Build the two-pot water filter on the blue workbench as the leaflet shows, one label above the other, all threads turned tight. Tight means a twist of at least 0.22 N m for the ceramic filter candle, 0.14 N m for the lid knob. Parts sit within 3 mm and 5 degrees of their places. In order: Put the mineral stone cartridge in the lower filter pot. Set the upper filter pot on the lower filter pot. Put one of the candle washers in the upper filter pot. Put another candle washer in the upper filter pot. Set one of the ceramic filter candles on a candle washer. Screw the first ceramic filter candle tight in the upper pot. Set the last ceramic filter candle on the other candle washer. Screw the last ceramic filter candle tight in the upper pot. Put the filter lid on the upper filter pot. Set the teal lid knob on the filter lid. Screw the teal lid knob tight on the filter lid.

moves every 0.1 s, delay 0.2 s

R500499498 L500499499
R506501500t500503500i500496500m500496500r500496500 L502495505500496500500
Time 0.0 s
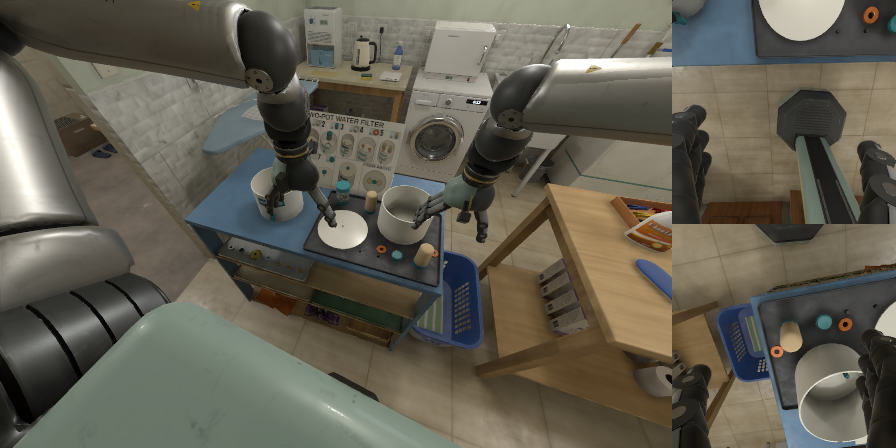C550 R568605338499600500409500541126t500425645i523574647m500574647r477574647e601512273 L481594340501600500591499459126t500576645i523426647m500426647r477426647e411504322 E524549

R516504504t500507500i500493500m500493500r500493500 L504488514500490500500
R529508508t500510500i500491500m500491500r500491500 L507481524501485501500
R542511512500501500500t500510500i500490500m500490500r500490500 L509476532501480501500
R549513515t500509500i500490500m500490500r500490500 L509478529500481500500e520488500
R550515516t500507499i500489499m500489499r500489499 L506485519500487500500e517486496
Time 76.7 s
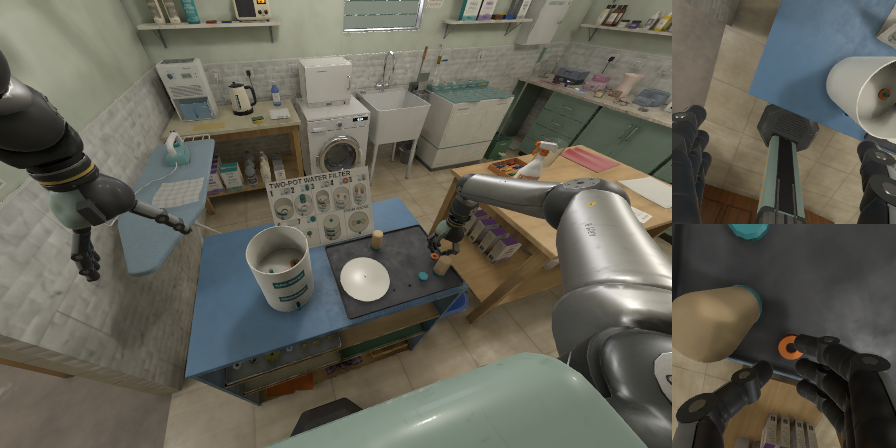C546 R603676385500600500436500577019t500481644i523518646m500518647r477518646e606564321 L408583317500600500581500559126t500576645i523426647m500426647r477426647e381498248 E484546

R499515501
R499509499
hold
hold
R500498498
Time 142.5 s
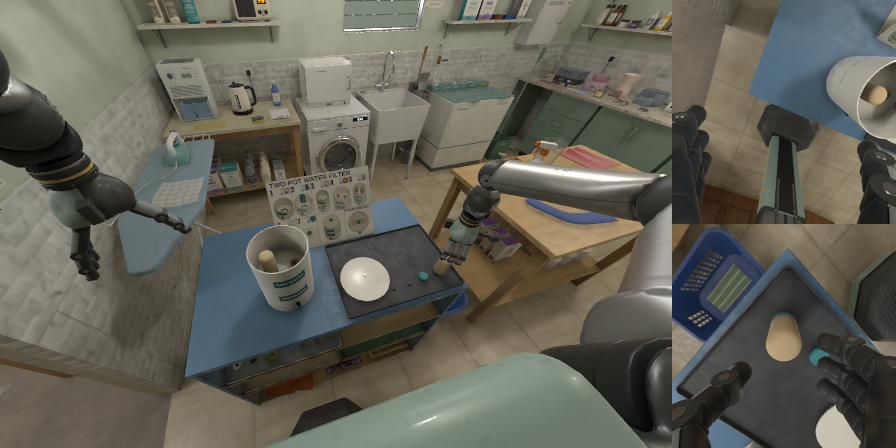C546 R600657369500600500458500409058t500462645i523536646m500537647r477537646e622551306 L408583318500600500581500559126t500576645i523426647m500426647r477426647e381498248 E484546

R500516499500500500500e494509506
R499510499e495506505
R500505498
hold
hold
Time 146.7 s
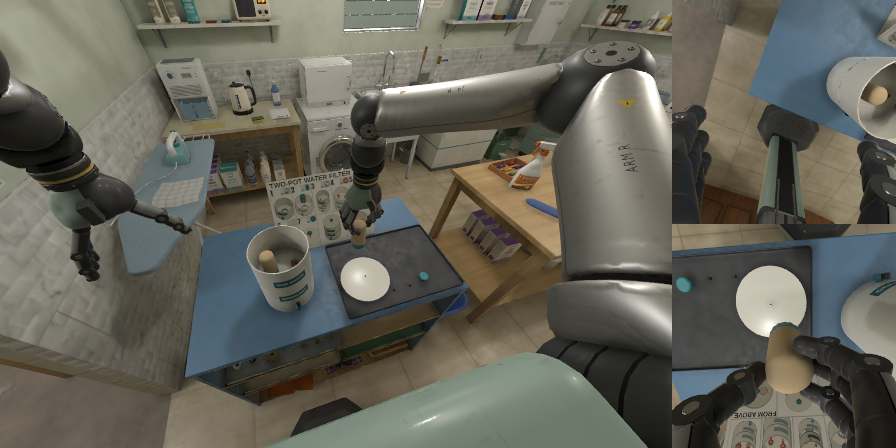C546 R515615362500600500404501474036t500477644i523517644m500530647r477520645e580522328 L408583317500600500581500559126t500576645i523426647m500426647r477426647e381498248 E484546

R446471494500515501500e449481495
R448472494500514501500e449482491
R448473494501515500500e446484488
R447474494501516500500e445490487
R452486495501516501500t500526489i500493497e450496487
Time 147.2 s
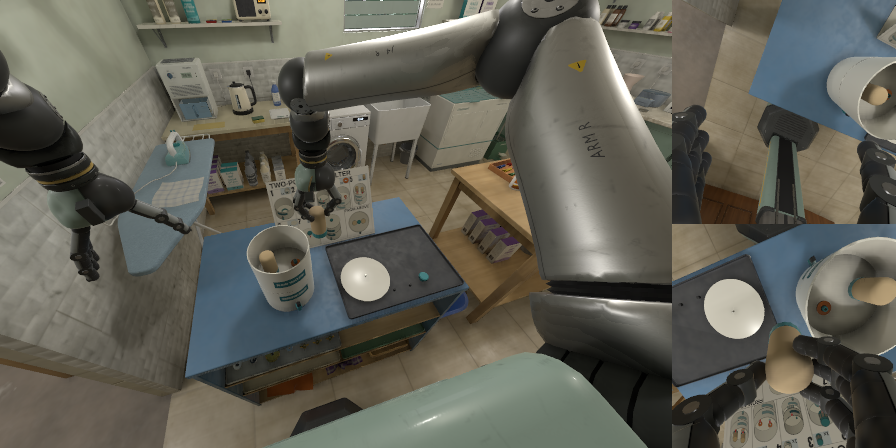C546 R485600359501600500400501502036t500477644i523517644m500530647r477520645e553510326 L408583317500600500581500559126t500576645i523426647m500426647r477426647e382498248 E484546

R465510496500516501500e464509495
R481525497500515501500e478518504
R495524500500510501500
R502515500500505501500
R503505499
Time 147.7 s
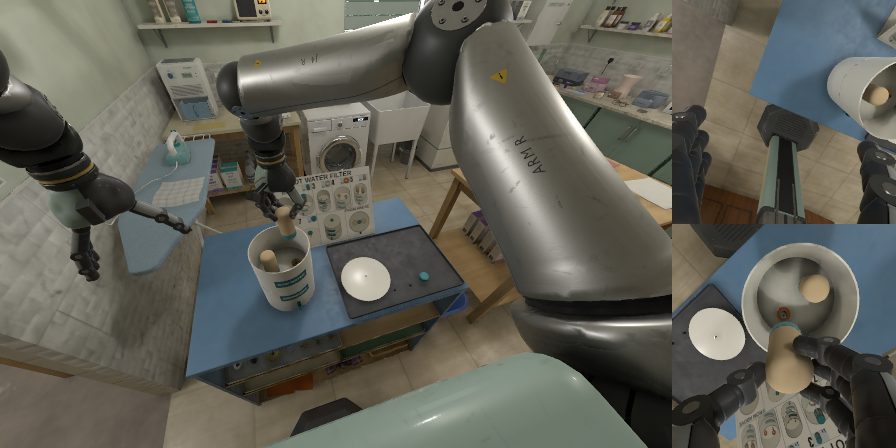C546 R466602357501600500405501530036t500477644i523516644m500530647r477520645e532511322 L409583317500600500581500559126t500576645i523426647m500426647r477426647e383498248 E484546

hold
hold
hold
hold
R502500500
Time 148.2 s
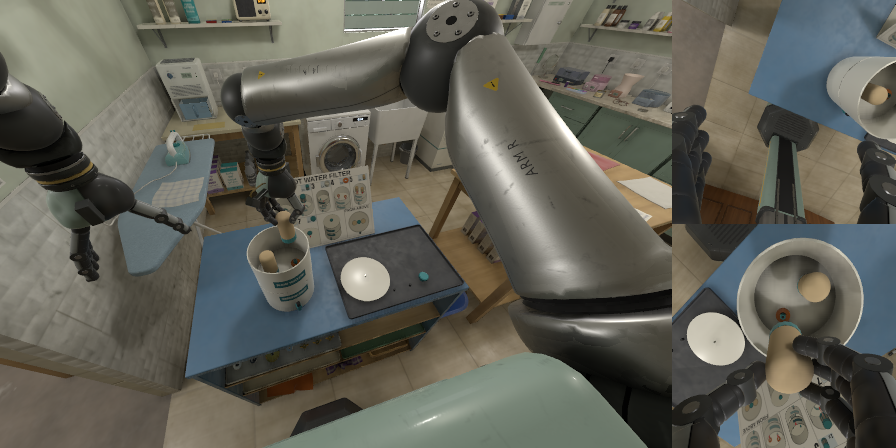C546 R466605357500600500406500533036t500477644i523516644m500530647r477520645e531513324 L408583317500600500581500559126t500576645i523426647m500426647r477426647e382498248 E484546

R504500500
R505499500
hold
hold
R501499498
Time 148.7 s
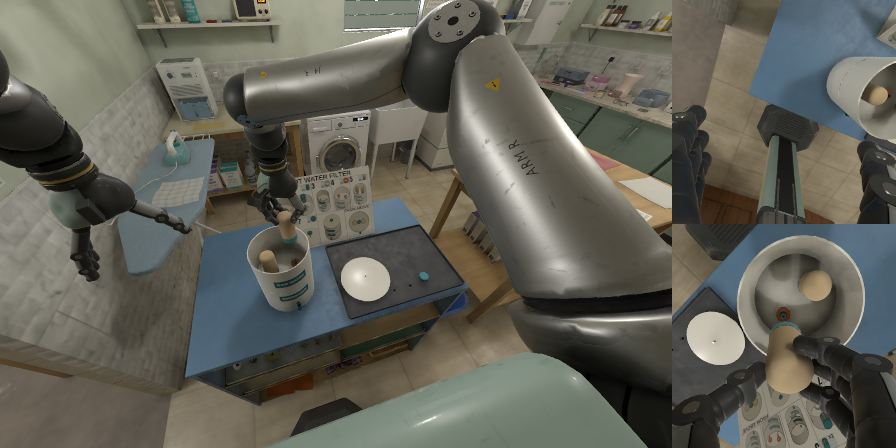C546 R466605358500600499406500533036t500477644i523516644m500530647r477520645e532513324 L408583317500600500581500559126t500576645i523426647m500426647r477426647e382498247 E484546

hold
R502504497
R503513495501500500500
R503524494
R502534496
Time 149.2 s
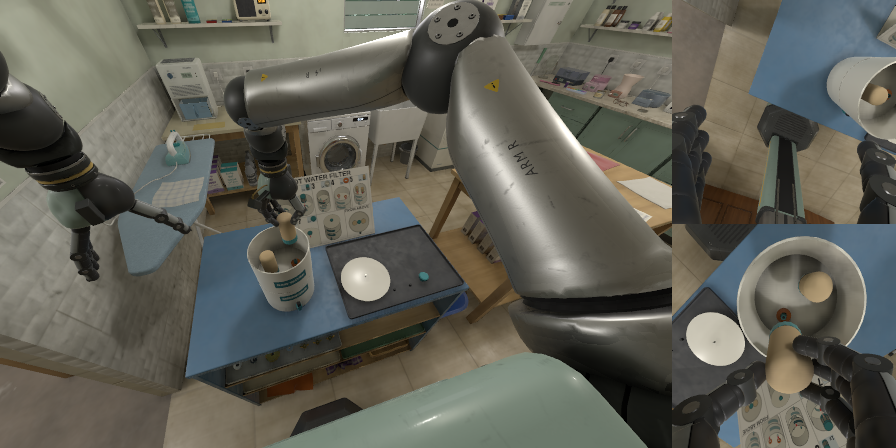C546 R466606357500600500405500533036t500477644i523516644m500530647r477520645e532514324 L408583317500600500581500559126t500576645i523426647m500426647r477426647e382498248 E484546

R502539499
R501540500e495524508
R502534499t500525490m500472491r500487496e494519505
R502523498
R502514498
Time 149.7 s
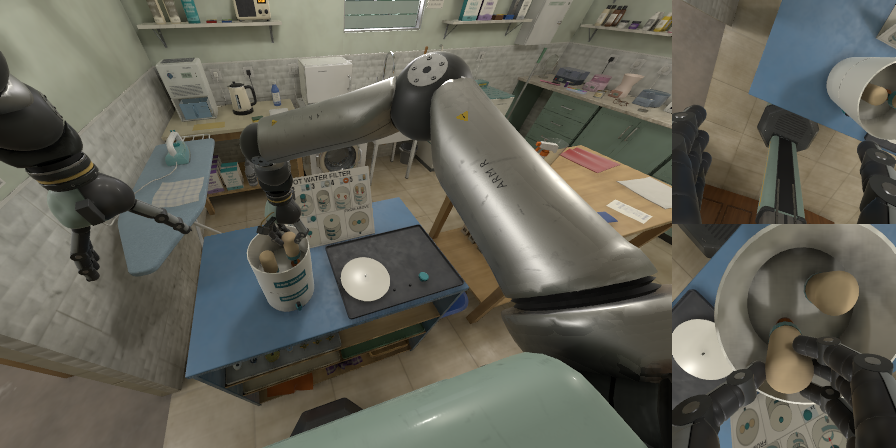C546 R467627356500600500406500533036t500477644i523516644m500530647r477520645e531524328 L408583317500600500581500559126t500576645i523426647m500426647r477426647e382498247 E484546

R502508499
R502505499
hold
hold
hold
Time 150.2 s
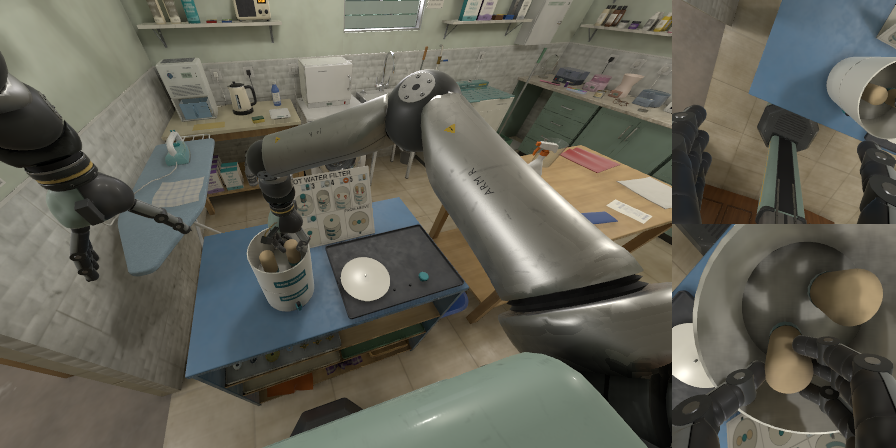C546 R467633356500600500406500533036t500477644i523516644m500530647r477519645e530529330 L408583317500600500581500559126t500576645i523426647m500426647r477426647e382498248 E484546

hold
hold
hold
R501498498
hold
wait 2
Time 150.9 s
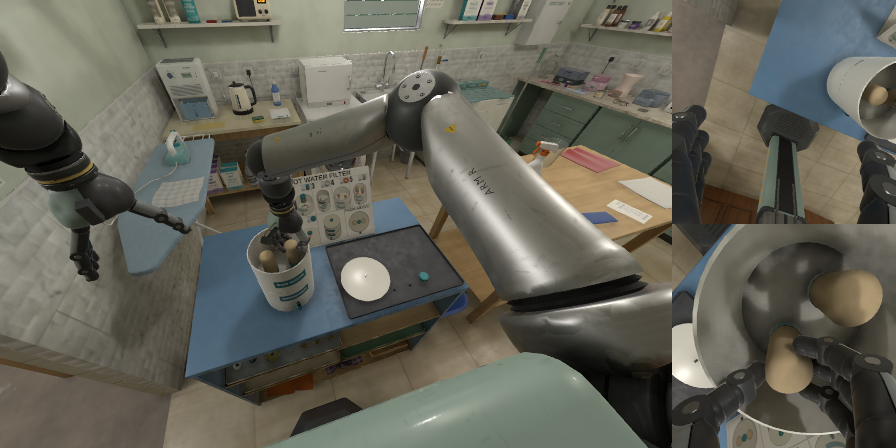C546 R467633356500600500406500533036t500477644i523516644m500530647r477519645e530529330 L408583317500600500581500559126t500576645i523426647m500426647r477426647e382498247 E484546

R501499499500505500500
R501500499500516500500
R501501498500523501500
R501501498500524501500
R502500499500525500500
R501500499500525500500
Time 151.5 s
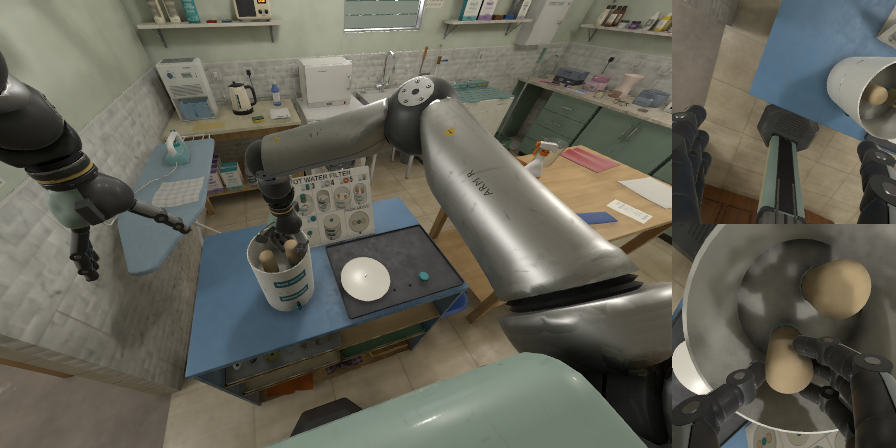C546 R466633356500600500414500551036t500477644i523516644m500530647r477519645e531531331 L408583317500600500581500559126t500576645i523426647m500426647r477426647e382498248 E484546

R501500499500519500500
R501500499500509500500i500495499
hold
hold
R502499499500500500500t500520493i500497499m500480494r500491497
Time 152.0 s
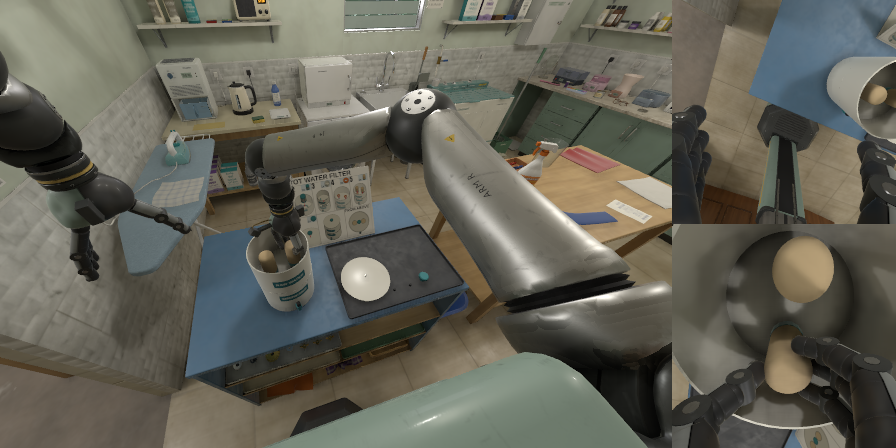C546 R466634356500600500438500579036t500476644i523515643m500529647r477519645e532535332 L408583317500600500581500559126t500576645i523426647m500426647r477426647e382498248 E484546

Rt500507498i500499500m500493499r500497499
Rt500499500i500501500m500500501r500501500
Rm500501500
Ri500501500r500501500
Rt500499500i500501500m500501500r500501500
Rt500497500i500503500m500502500r500503500
Ri500504500m500502500
Ri500504500r500503500
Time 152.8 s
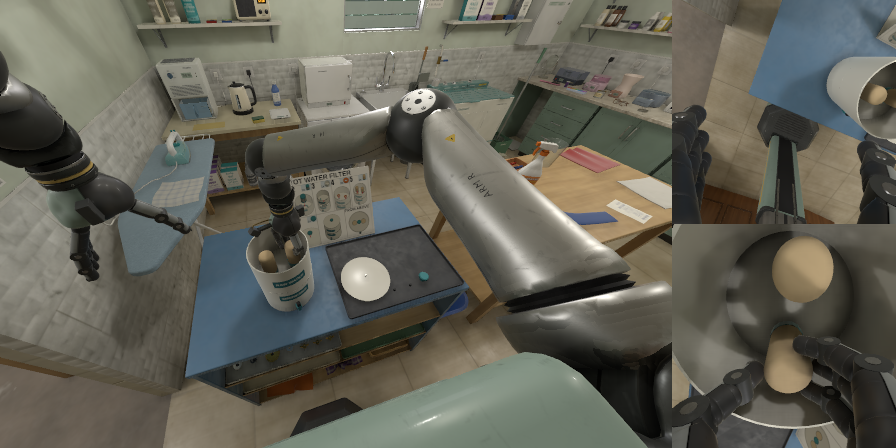C546 R466634356500600500438500579041t500474645i523517644m500532647r477521646e532535332 L408583317500600500581500559126t500576645i523426647m500426647r477426647e382498248 E484546

Ri500503500r500501500
R501498499i500501500m500499500
R501494499i500504501m500497499r500503500
R501488499t500499500i500506502r500504501
R502483499i500506502m500496500
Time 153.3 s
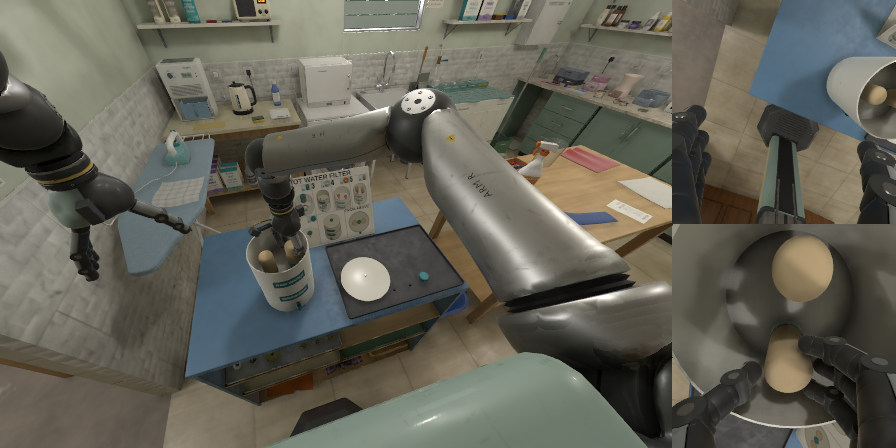C546 R466633356500600500438500579044t500471645i523521644m500533647r477524646e532535332 L408583317500600500581500559126t500576645i523426647m500426647r477426647e382498248 E484546

R502481498
R501487498i500502501r500501500
Rr500501500
R502499500i500501500
R502499500i500501500
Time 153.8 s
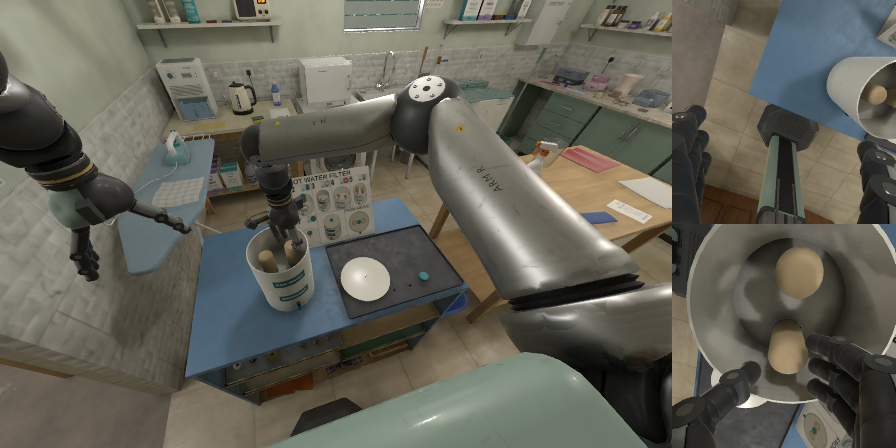C546 R466626356500600500438500579041t500471645i523527646m500529647r477528646e533531331 L408583317500600500581500559126t500576645i523426647m500426647r477426647e382498248 E484546

hold
hold
R500501500500477500500t500503500i500497500m500496500r500497500
R499503501500455500500t500505500i500495500m500494500r500495500e493492495
R500502500500447500500
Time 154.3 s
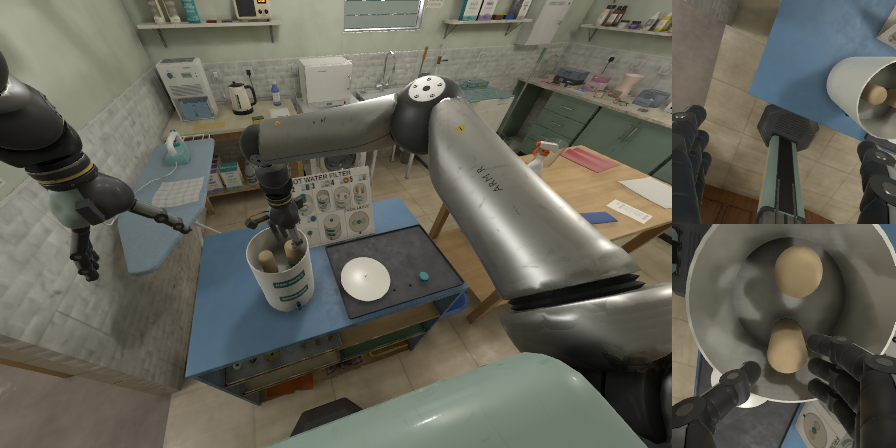C546 R466626356500600500435500576041t500471645i523528646m500529647r477528646e533531331 L408583317500600500581500559126t500576645i523426647m500426647r477426647e382498248 E484546

R501500499499446500500t500504500i500496500m500494500r500495500
R502499500499447500500t500500501i500501500m500499500r500500501e493486493
R502499499500447500500t500507498i500496499m500496499r500496499
R502499499500446500500t500501500i500499500m500498500r500499500
R502499499500447500500t500502499r500498499e496496497
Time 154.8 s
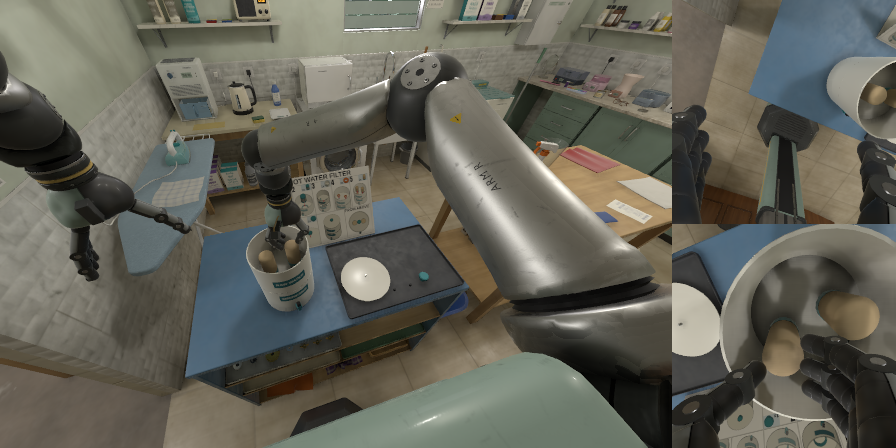C546 R466627356500600500401500485029t500475645i523523646m500522647r477523647e530524328 L408583317500600500581500559126t500576645i523426647m500426647r477426647e382498248 E484546

R501499499500447500500t500509497i500496499m500495498r500494498e498502500
R501499499500446500500t500500501i500500501m500501500r500499501e498503500
R502499500500446500500t500501500i500499500m500499500r500500501e498500499
R502499499500446500500t500497502i500500501m500502501r500502501e498501500
R501499498500446500500t500498501e498503501
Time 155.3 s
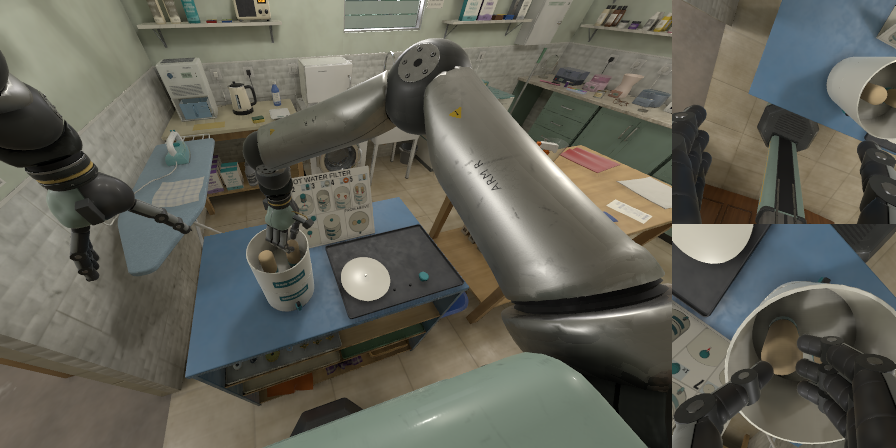C546 R466627356500600500461500408020t500481644i523521646m500519646r477519646e529521326 L408583317500600500581500559126t500576645i523426647m500426647r477426647e382498248 E484546

R501500498500447500500e498504501
R502499499500447500500e497502500
R502499500500446499500e497501499
R502499499500446500500e497502500
R501500499500446500500e499503501
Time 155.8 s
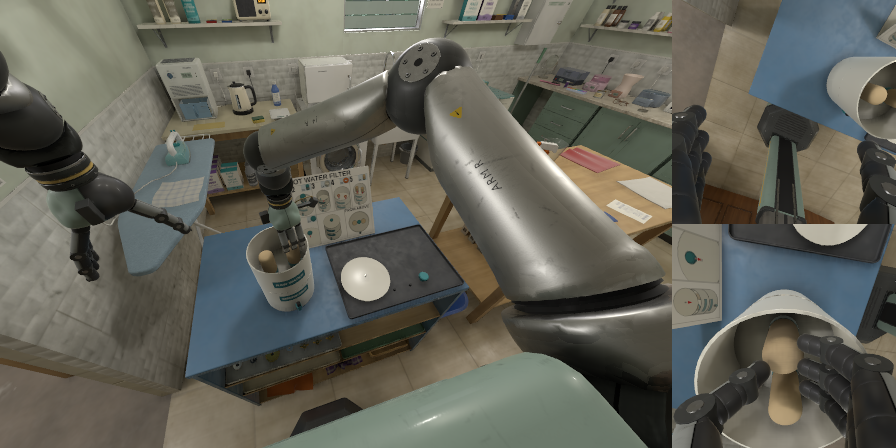C546 R466627356500600500558500418023t500479645i523520647m500520647r477520647e529521326 L408583317500600500581500559126t500576645i523426647m500426647r477426647e382498248 E484546

R501499499500446500500e498502500
R502499499500446500500e497501499
R502499499500446500500e498502500
R501499499500445500500e499503501
R501499499500446500500e498502500
